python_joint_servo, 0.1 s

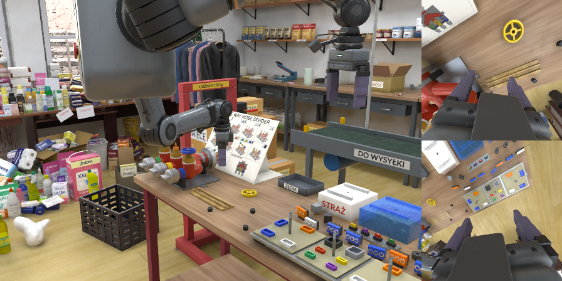R joints 115 14 -113 86 -76 26 160, 529 -78 453, 0 0 -100, 0 -100 0, 94. L joints 12 7 39 83 -17 -98 -42, 426 516 133, 0 0 -100, -33 -94 0, 75. Torso joints 657. Base. Camera -109 -877 606, 32 91 -25, 94 -34 -2
right.servo_j([2.015, 0.253, -1.973, 1.503, -1.318, 0.447, 2.791])
right.gripper.move(0.094)
left.servo_j([0.211, 0.125, 0.673, 1.450, -0.297, -1.702, -0.725])
left.gripper.move(0.075)
torso.move(0.657)
base.move(0.000, 0.000, 0.000)

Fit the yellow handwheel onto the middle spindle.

left.servo_j([0.248, 0.146, 0.554, 1.306, -0.315, -1.597, -0.726])
